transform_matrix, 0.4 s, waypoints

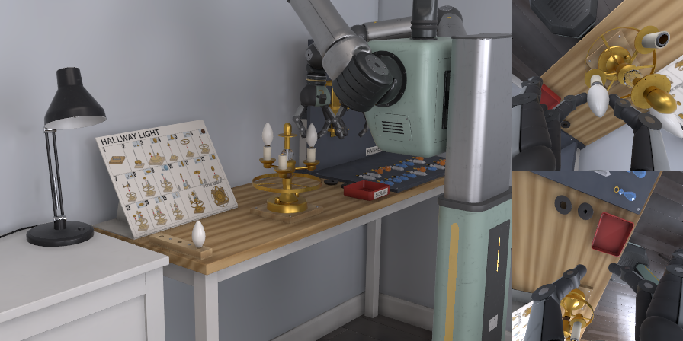R 481 -336 214, 0 -1 -100, -92 -39 0, 33, tips 0 -26 145, 23 103 129, 0 24 146, -23 100 132. L 465 -92 244, 5 5 -100, 67 74 7, 27, tips 0 24 145, 23 -85 142, 0 -21 145, -23 -86 141. Base. Camera -858 1639 630, 65 -73 -23, -75 -67 0
right matrix: 0.390 -0.921 -0.003 0.481 -0.921 -0.390 -0.006 -0.336 0.005 0.005 -1.000 0.214; gripper: 0.033; thumb: 0.000 -0.026 0.145; index: 0.023 0.103 0.129; middle: 0.000 0.024 0.146; ring: -0.023 0.100 0.132
left matrix: -0.744 0.667 0.045 0.465 0.669 0.742 0.051 -0.092 0.000 0.068 -0.998 0.244; gripper: 0.027; thumb: 0.000 0.024 0.145; index: 0.023 -0.085 0.142; middle: 0.000 -0.021 0.145; ring: -0.023 -0.086 0.141
base: 0.000 0.000 0.000

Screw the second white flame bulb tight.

right matrix: 0.390 -0.921 -0.002 0.481 -0.921 -0.390 -0.007 -0.336 0.005 0.005 -1.000 0.214; middle: 0.000 0.025 0.146; ring: -0.023 0.102 0.129
left matrix: 0.008 0.999 0.044 0.464 0.998 -0.010 0.055 -0.090 0.056 0.043 -0.998 0.244; gripper: 0.012; thumb: 0.000 0.015 0.142; index: 0.023 -0.080 0.144; middle: 0.000 -0.009 0.142; ring: -0.023 -0.079 0.145
